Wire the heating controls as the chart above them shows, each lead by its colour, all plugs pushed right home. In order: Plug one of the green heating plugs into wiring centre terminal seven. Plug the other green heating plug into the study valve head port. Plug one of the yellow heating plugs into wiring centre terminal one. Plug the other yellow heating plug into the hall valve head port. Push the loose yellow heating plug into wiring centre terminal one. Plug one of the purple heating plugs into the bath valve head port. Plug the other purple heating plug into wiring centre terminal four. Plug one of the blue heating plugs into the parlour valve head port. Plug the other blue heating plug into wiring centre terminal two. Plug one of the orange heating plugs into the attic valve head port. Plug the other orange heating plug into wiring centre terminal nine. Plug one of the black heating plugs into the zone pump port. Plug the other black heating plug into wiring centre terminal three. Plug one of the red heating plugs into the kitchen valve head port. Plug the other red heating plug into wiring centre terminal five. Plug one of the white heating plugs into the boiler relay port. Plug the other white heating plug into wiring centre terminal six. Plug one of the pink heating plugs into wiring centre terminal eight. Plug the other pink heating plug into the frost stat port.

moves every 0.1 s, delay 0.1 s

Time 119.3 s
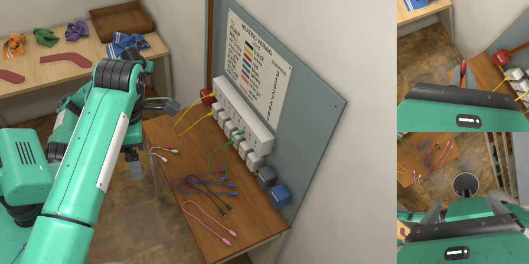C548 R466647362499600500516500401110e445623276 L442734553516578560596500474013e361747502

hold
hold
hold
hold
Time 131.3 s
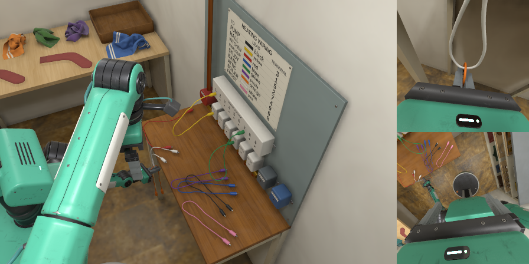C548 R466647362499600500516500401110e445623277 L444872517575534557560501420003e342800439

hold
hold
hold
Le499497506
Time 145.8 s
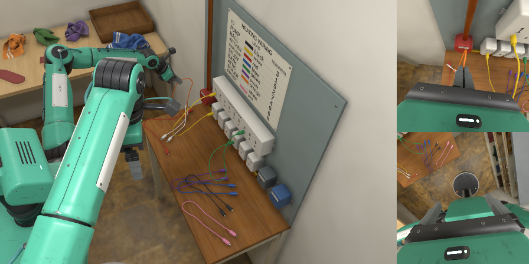C548 R466647362499600500516500401110e445623276 L477752559558578523535501406003e366684504

L499475497500503500500
L499475498500504500500
L499474498500504499500
L499474498500503499500
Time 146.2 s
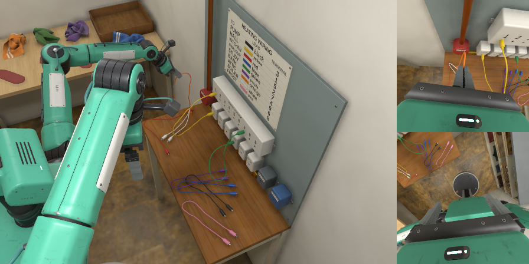C548 R466647362499600500516500401110e444623276 L477741558559578519530501405003e364682503

L499475497500503500500
L499477497500503500500
L499485498e502498500
hold
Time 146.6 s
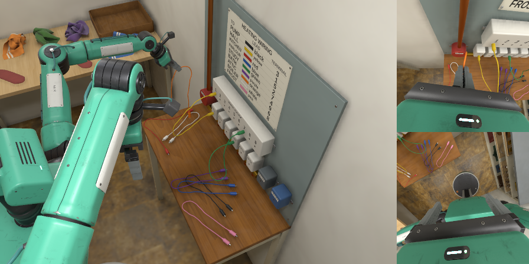C548 R466647362499600500516500401110e444623276 L477733558560578517526501403003e363682503

hold
hold
hold
hold
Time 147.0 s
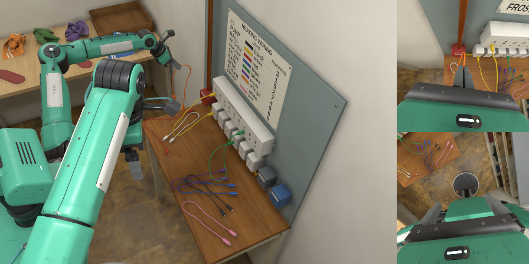C548 R466647362499600500516500401110e444623276 L477731558560578516526500403003e363681503

hold
hold
L505505493501504500500
L510511488500507500500
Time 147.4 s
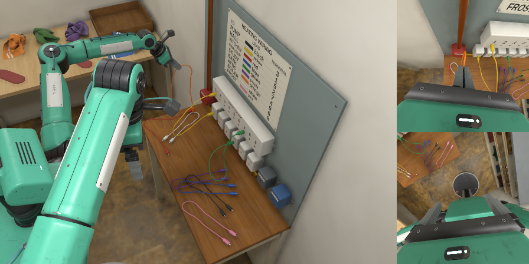C548 R466647362499600500516500401110e444623276 L477732558560578516525501403003e364682503

L513516485500508500500
L514515485500508500500
L513515484500509500500
L512515484500509500500
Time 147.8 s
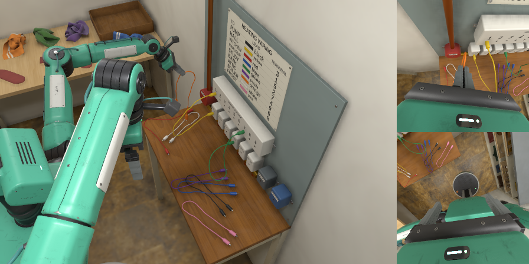C548 R466647362499600500516500401110e444623276 L483739552561578509514501401003e367689506

L509517487500508500500
L505521490500508500500
L501523494500507500500
L496524496500507500500
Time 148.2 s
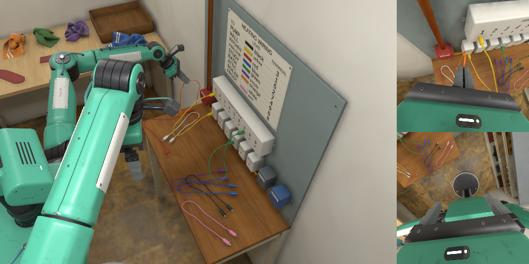C548 R466647362499600500516500401110e444623276 L487746548562579502503501400003e368695508

L489525496500508500500
L482526495500510500500
L476525494500512500500
L472524493500514500500
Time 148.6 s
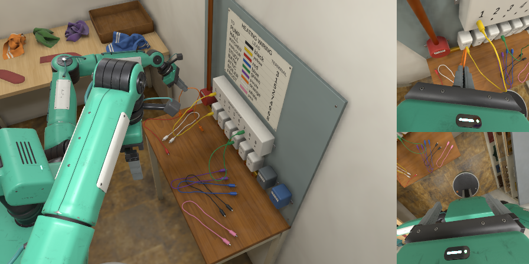C548 R466647362499600500516500401110e444623276 L483757547562579495491501400003e367697508

L470524493500515500500
L470525493500515500500
L472525493500514500500
L473526491500514500500
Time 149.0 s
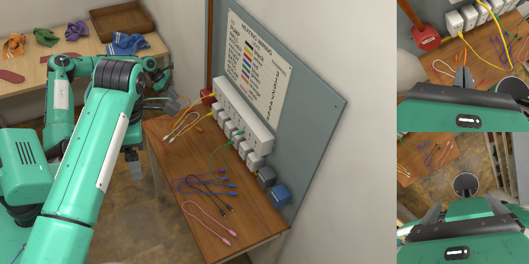C548 R466647362499600500516500401110e444623276 L470769544559578481469501405003e363697507

L478528486500514500500
L482531482501515500500
L487533478500515500500
L490534476500514501500
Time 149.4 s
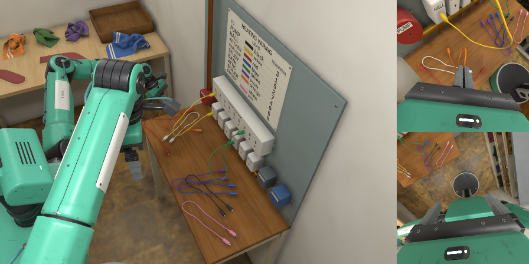C548 R466647362499600500516500401110e445623276 L463780540555579471452501412003e362699507

L492534475500513501500
L492534475500513500500
L493534476500513500500
L494532477501512500500
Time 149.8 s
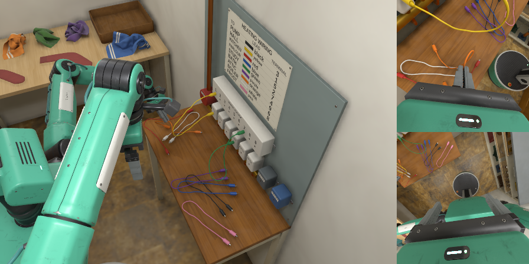C548 R466647362499600500516500401110e445623276 L459797529547579460434501425003e366706509

L497530478501511500500
L500529479500509500500
L504527480500507500500
L505526481500506500500
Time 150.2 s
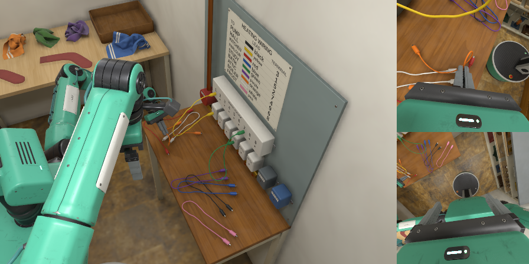C548 R466647362499600500516500401110e444623276 L458809521541579454424501435003e370711510

L505525482500506500500
L504522484500506500500
L502513490
L500504496
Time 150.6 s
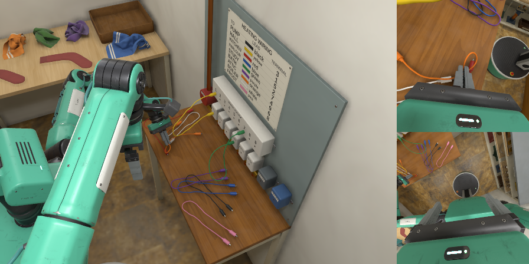C548 R466647362499600500516500401110e444623276 L461821513536579450418501443003e375719511

hold
hold
hold
L500498499500500500517
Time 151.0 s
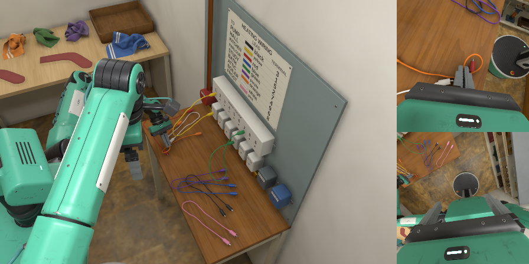C548 R466647362499600500516500401110e444623276 L461821513536579450418501443003e375719511

hold
hold
hold
L497493502500499500500
